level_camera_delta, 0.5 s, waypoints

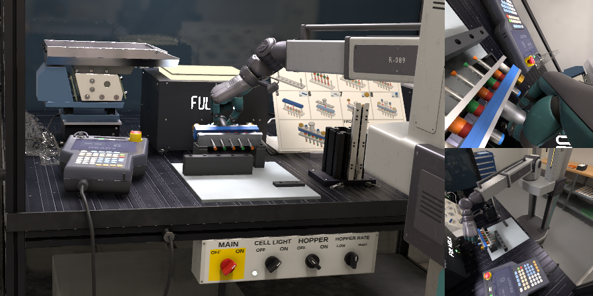R 23 403 1948, -9 95 30, -96 0 -27, 3, tips 14 30 121, 16 63 122, 7 33 70, -8 29 64, -17 31 57. Base. Camera 509, 1 23 97, 100 -6 0

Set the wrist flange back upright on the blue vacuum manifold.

R506477479522500505497t509540477i509458478m500500500r500500498l501500501 B500500500
